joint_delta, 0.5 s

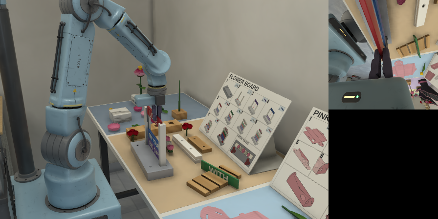R joints -39 10 -24 127 -7 50 94, 397 110 199, 0 0 -100, 100 -9 0, 5. Torso joints 455. Base. Camera -44 -934 663, 38 85 -36, 91 -41 -1

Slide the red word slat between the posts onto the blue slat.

R528568521544590375480495 B500500500
